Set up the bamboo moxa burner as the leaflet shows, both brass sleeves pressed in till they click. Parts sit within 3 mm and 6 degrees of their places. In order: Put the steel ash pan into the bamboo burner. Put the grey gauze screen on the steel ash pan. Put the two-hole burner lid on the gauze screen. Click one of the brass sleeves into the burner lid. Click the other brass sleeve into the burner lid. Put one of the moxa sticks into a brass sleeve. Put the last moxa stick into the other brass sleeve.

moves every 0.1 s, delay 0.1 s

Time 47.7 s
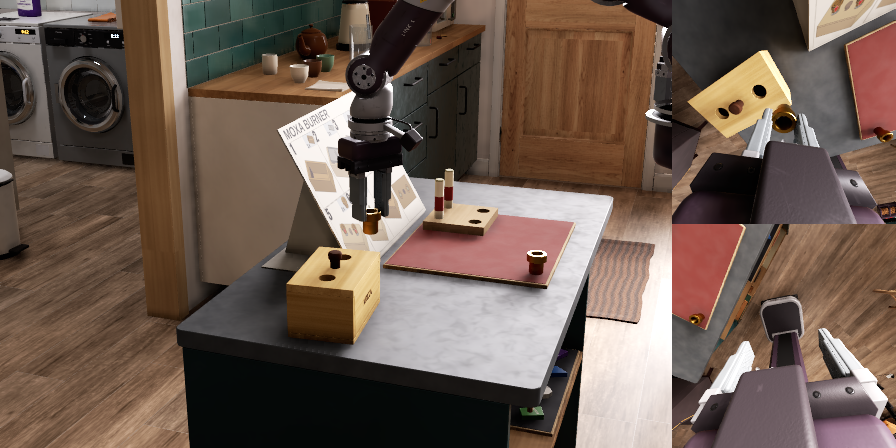C519 R657592664499600500592500538094e688480635 L511622610501600500585499552034e558514595

L474494457499510500500
L476504459499507500500
L479514464500504501500
L486519478
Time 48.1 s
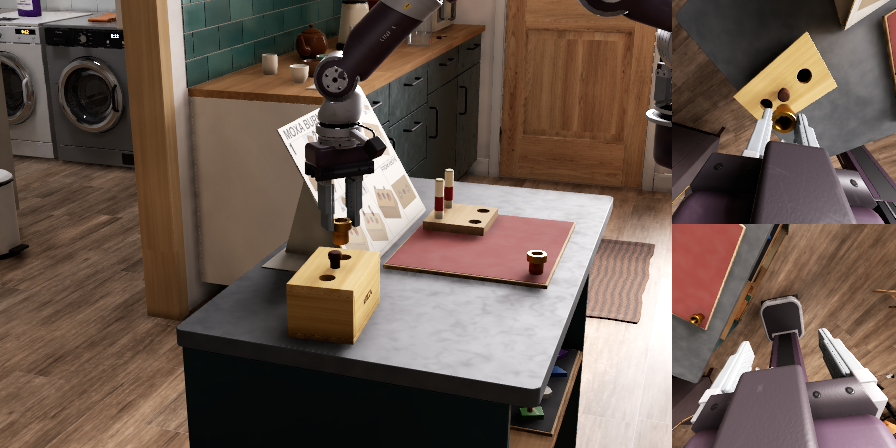C519 R657592664499600500592500538094e688480635 L499621592501600501592499540034e553519584

L495519491
L500512497499500501500
L502504499
L502500500
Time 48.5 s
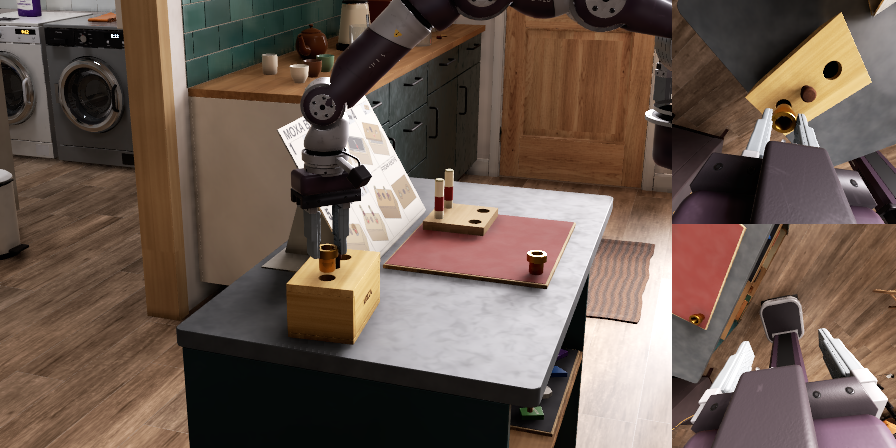C519 R657592664500600500592500538094e688480635 L495629586500600501592500539034e550527581

hold
hold
L501499499
hold
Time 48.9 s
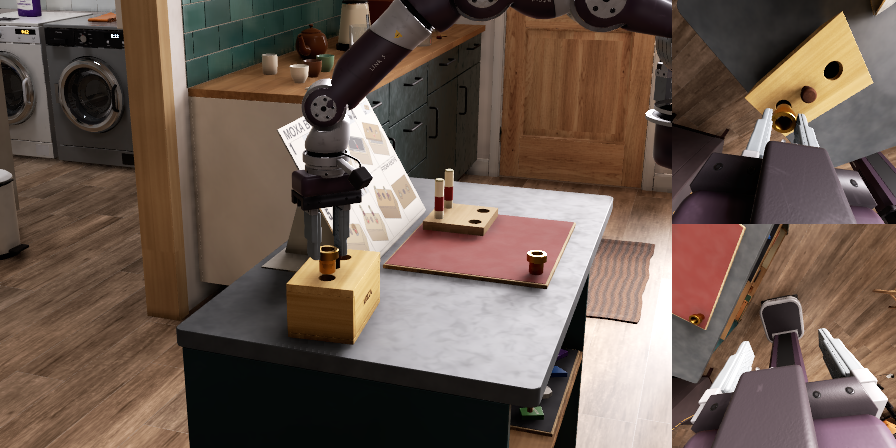C519 R657592664500600500592500538094e688480635 L495629586500600500592500539034e549528581

L502501499
L501504499
L501505500
L501506500
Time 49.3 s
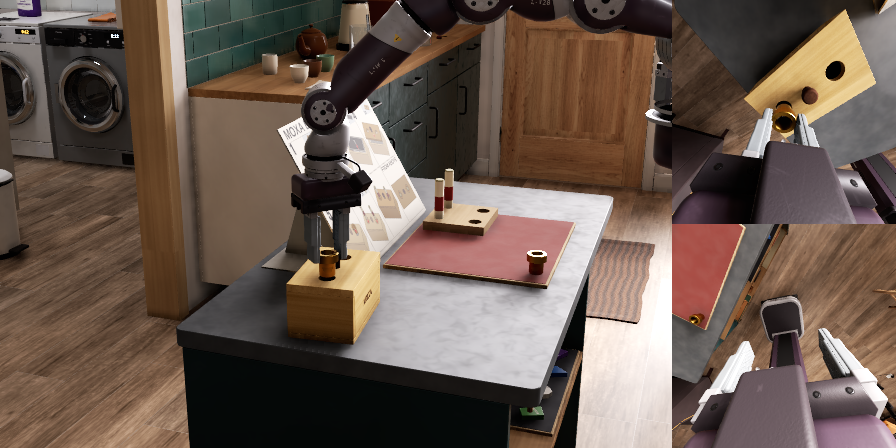C519 R657592664499600500592500538094e688480635 L495631586500600500592500539034e549529581

L501508499
L502510499
L502510500
L501509500
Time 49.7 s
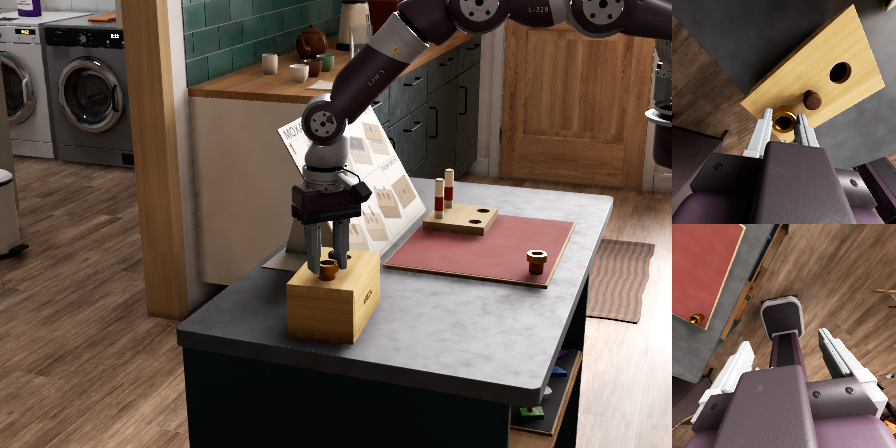C519 R657592664500600500592500538094e688480635 L495635586500600500592500539034e548532581

L501508500
L501507499
L502508499
L502510499
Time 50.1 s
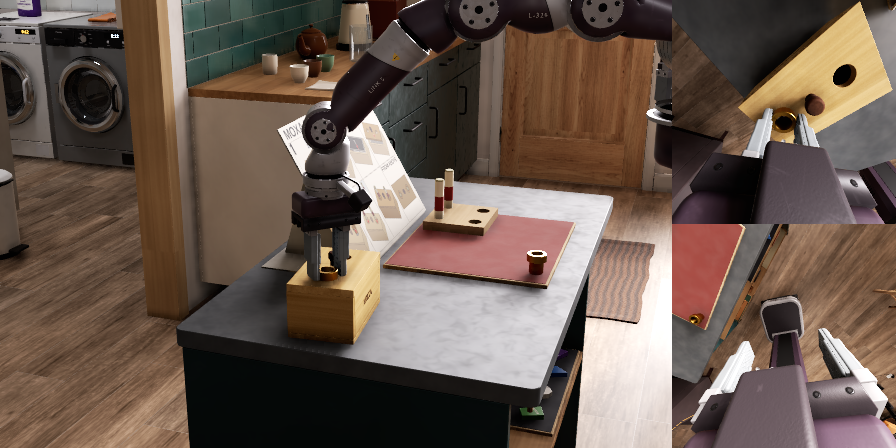C519 R658592664499600500592501538094e688479635 L494637586499600501592501539034e548535581

hold
L502509499
L502503499
L502498499
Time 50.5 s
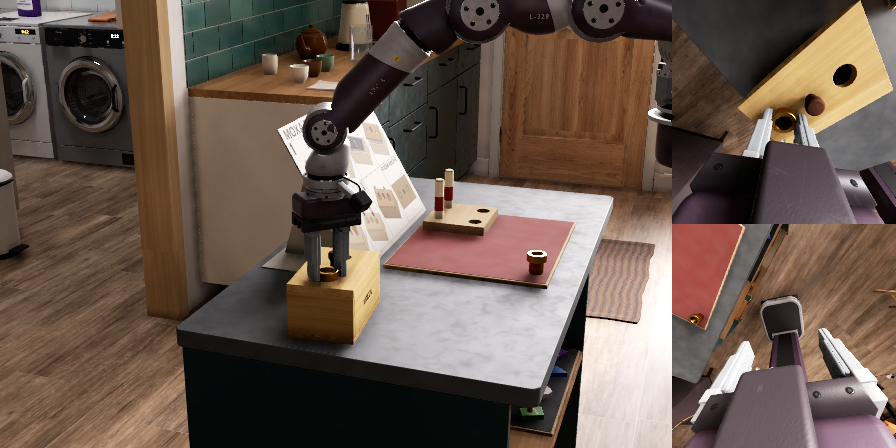C519 R657592664499600500592500538094e688480635 L495638586499600501592500539034e548535581

L502495499
L502494500
L502494500
hold
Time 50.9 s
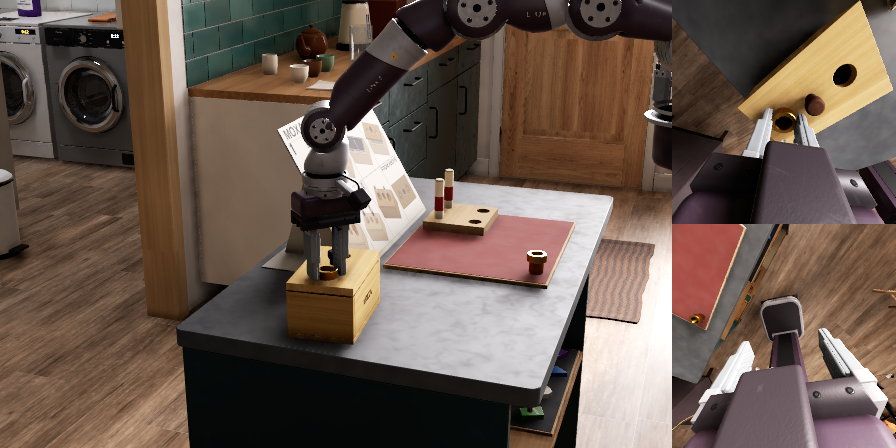C519 R657592664500600500592500538094e688480635 L494637586500600500592500539034e548534581

hold
hold
L501500499
L501501499
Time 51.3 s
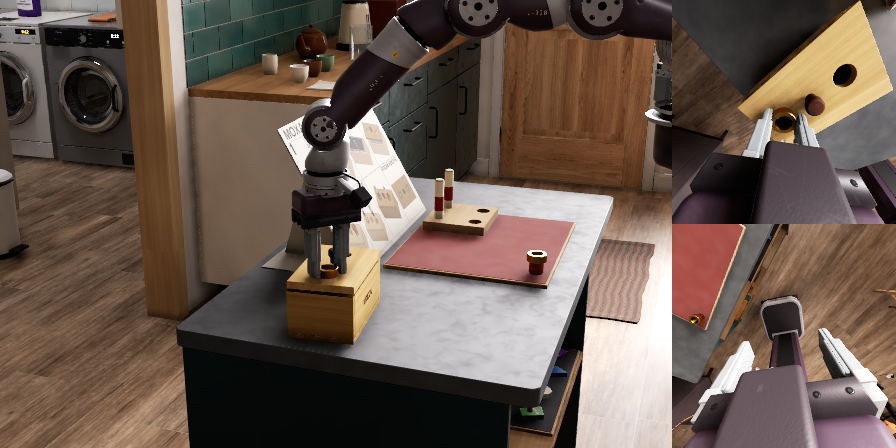C519 R657592664500600500592500538094e688480635 L495636586500600500592500539034e548534581

hold
L502499500500500500514
hold
hold
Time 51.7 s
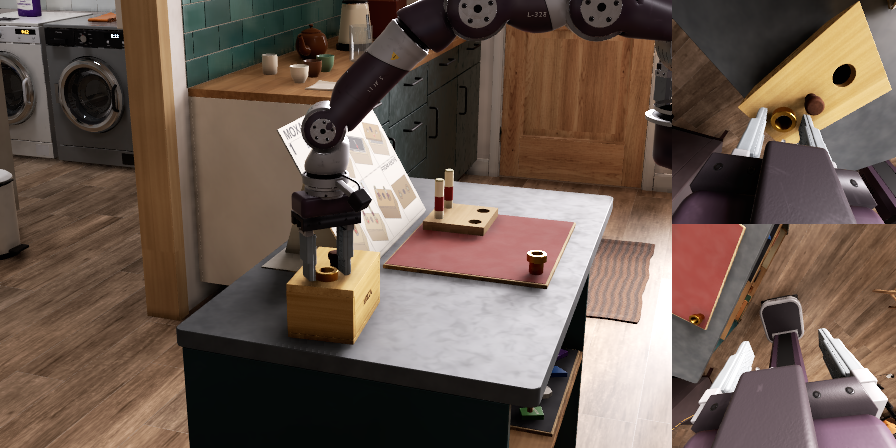C519 R657592664499600500592500538094e688480635 L495637586500600500592500539048e548534581

hold
L501497499
L504486500
L510475502
L526477507499499499500
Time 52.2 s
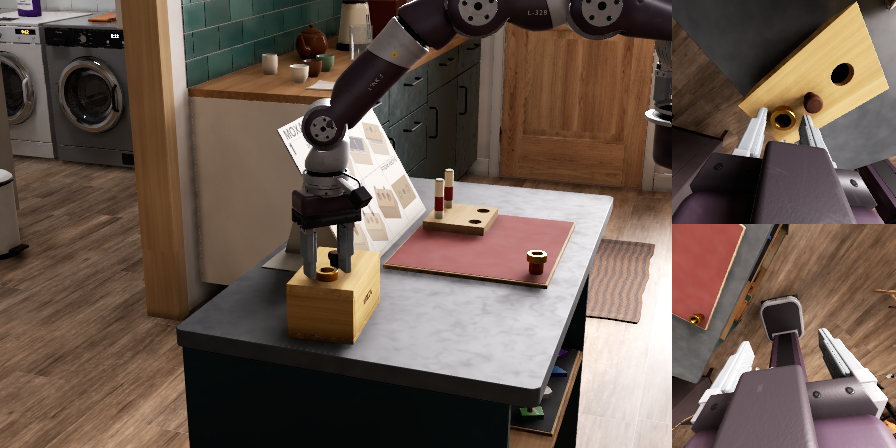C519 R657592664500600500592500538094e688480635 L495635586500600500592500539048e549532581

L542485512498498499503
L550495516498498499500
L552502518498498498500
L551506520499498498500
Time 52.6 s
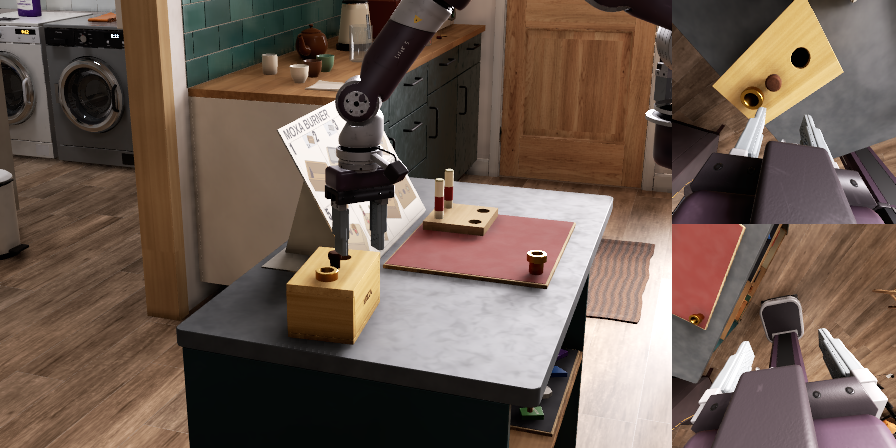C519 R657592664500600500592500538094e688480635 L510629590500600498591501541051e555517585

L549507522499498498500
L548507524498498498500
L548507526498497498500
L547507528498497498500
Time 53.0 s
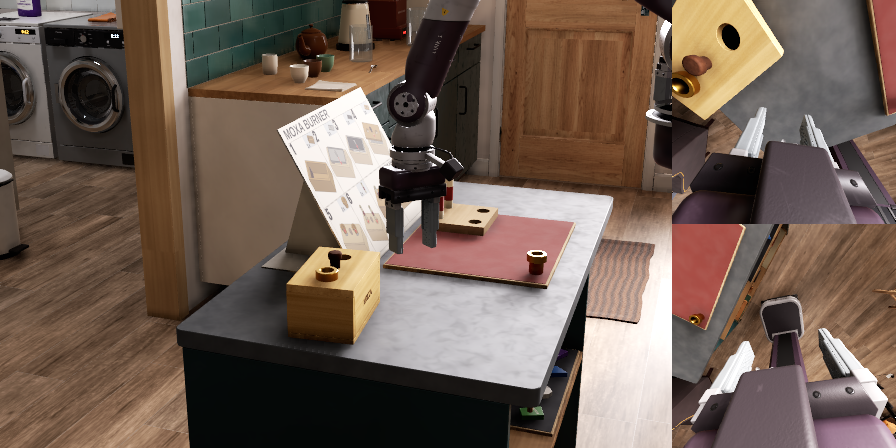C519 R657592664500600500592500538094e688480635 L531632599502600495590500544051e561511593

L546507529498498498503
L545506530498498498500
L545506530498498498500
L545507530499497498500
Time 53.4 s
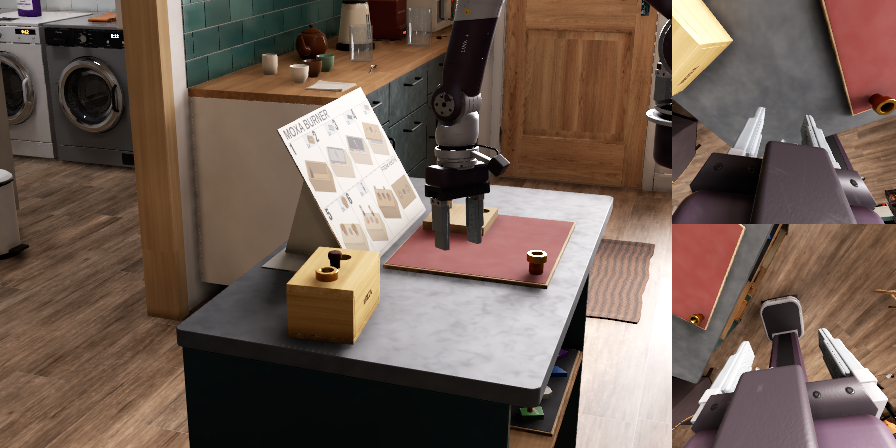C519 R657592664500600500592500538094e688480635 L551635611504600491588501547054e569511606

L546507530499497498500
L545507531499498498500
L545507531498498498503
L544508530498497498500
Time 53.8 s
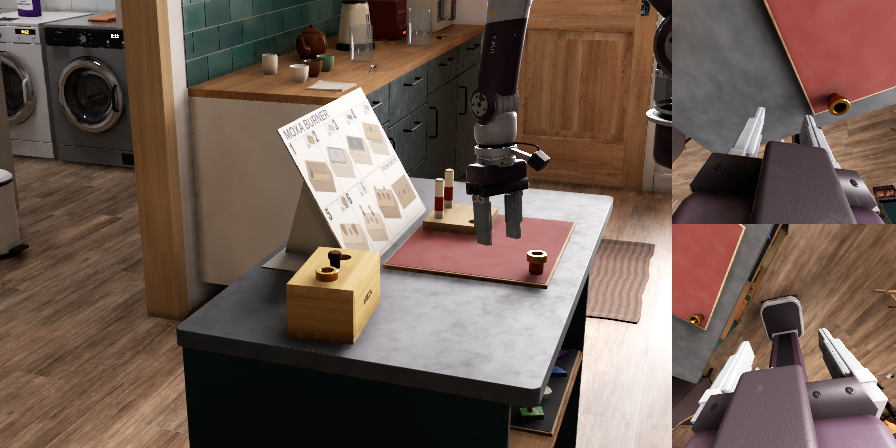C519 R657592664500600500592500538094e688480635 L571638624506599488586501551054e579513620

L541509527499497497500
L530512519
L517514511
L507510505
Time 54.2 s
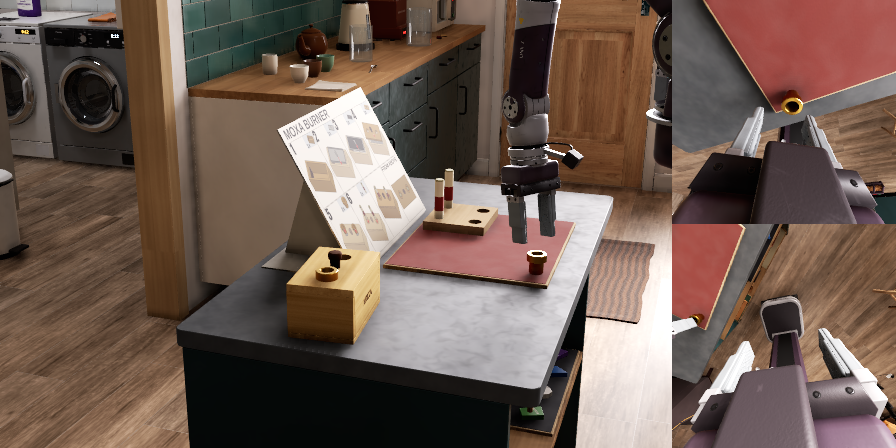C519 R657592664499600500592500538094e688480635 L587642635509599485584501554057e590517631

L503505501
L501501499500500500500
hold
hold
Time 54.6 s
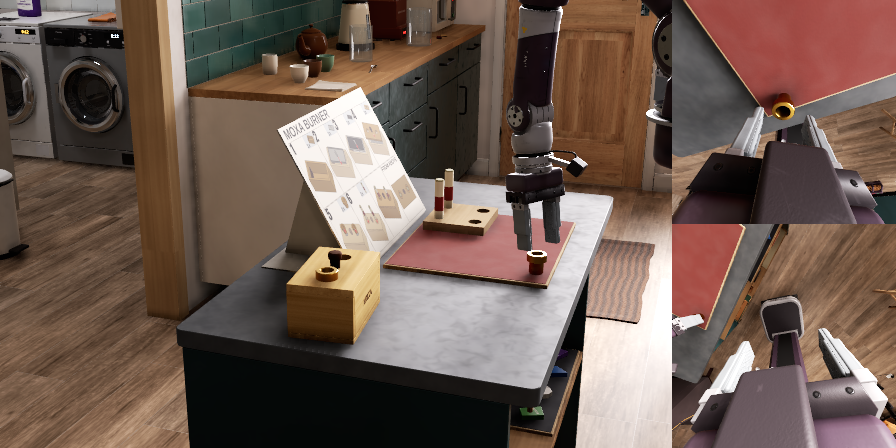C519 R657592664499600500592500538094e688480635 L589645636509599485584500554057e591520633

L500506500500500500497
L499513499
L499512499
L500507499
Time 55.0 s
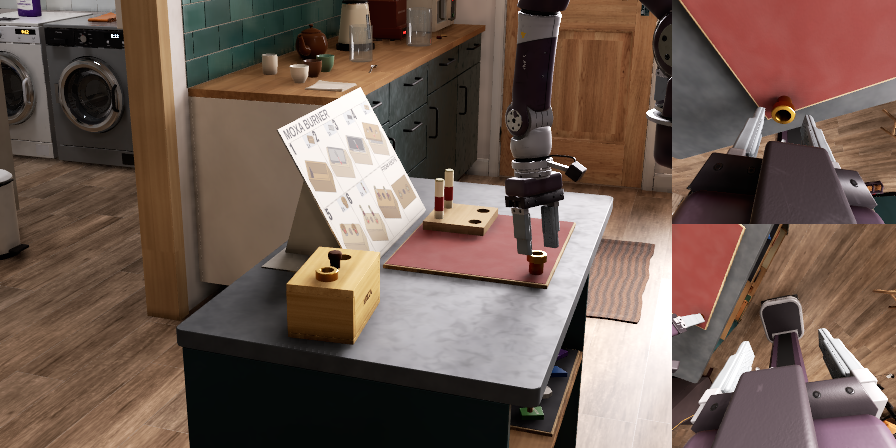C519 R657592664499600500592500538094e688480635 L588648636509598485584500554054e590523634

L501503499
L501501499
hold
hold
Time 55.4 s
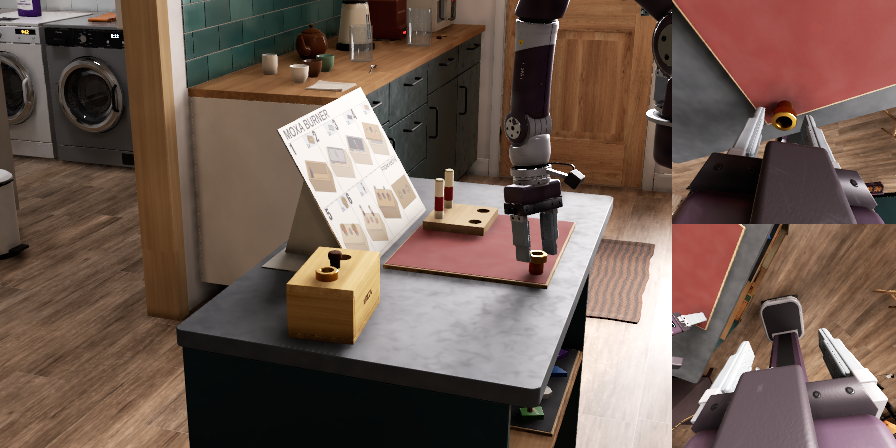C519 R657592664499600500592500538094e688480635 L588651636509598485584500554054e589525634

L501499499500500500460
L501499499500500500460
L501499499501500500460
L500500500501500500490
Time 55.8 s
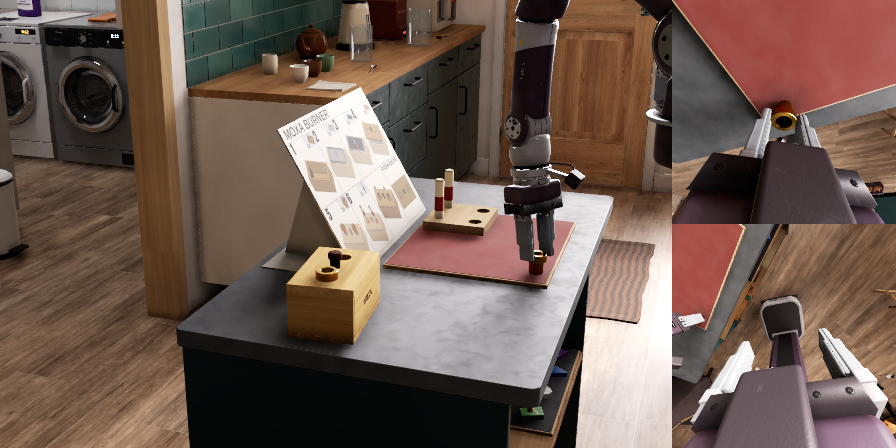C519 R657592664499600500592500538094e688480635 L588651636509598485584500554034e589525634

L500499500500500500490
L501499500500500500490
L501500499
hold
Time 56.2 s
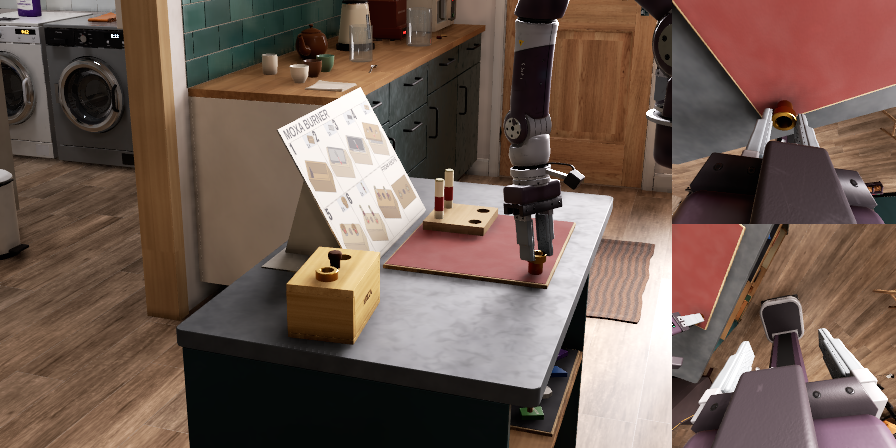C519 R657592664499600500592500538094e688480635 L588651636510599486584499554034e589525634

hold
hold
hold
L498487498
L494474496
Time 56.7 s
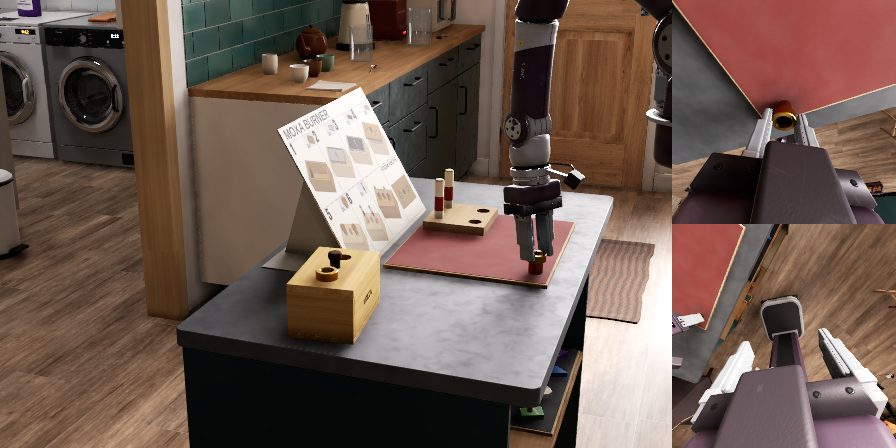C519 R657592664499600500592500538094e688480635 L588650636510599486584499554034e589525634

L481469492500503500500
L468471487499506500500
L458477484499508501500
L453484482499509501500
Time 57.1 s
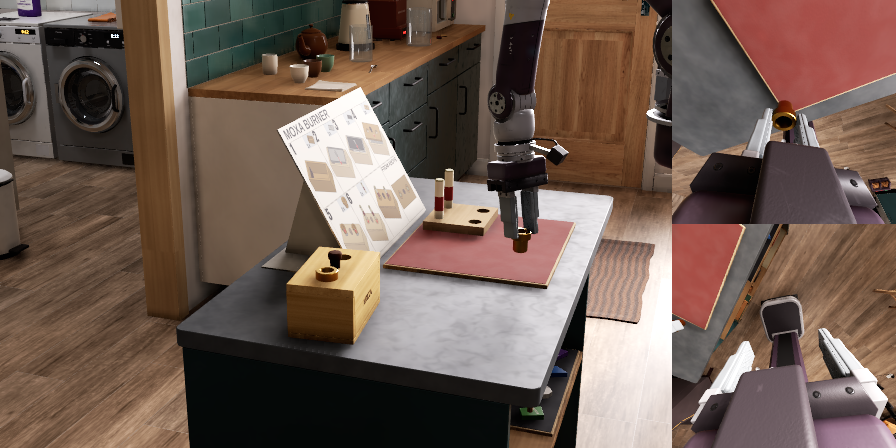C519 R657592664499600500592501538094e688480635 L577638632509599486587499548034e585515627

L451487482499509501500
L451488482499509501500
L451488482499509501500
L451487481499508501500
